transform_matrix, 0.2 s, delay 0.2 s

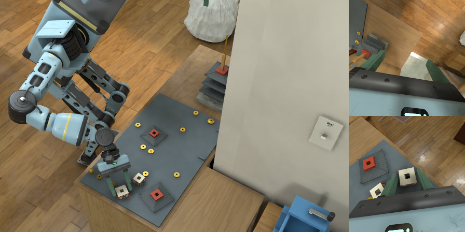R 462 -670 794, 48 -55 -68, -75 -66 1, 51. L 567 162 1130, 0 0 -100, 0 100 0, 110. Base. Camera 854 -1401 2143, -17 64 -75, 96 29 2
right matrix: 0.454 -0.748 0.484 0.462 -0.504 -0.664 -0.553 -0.670 0.735 0.007 -0.678 0.794; gripper: 0.051
left matrix: -1.000 0.001 -0.001 0.567 0.001 1.000 0.000 0.162 0.001 0.000 -1.000 1.130; gripper: 0.110
base: 0.000 0.000 0.000

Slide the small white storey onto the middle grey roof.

right matrix: 0.454 -0.748 0.485 0.462 -0.504 -0.664 -0.553 -0.670 0.735 0.006 -0.678 0.791; gripper: 0.030
left matrix: -1.000 0.001 -0.001 0.566 0.001 1.000 -0.001 0.162 0.001 -0.001 -1.000 1.130
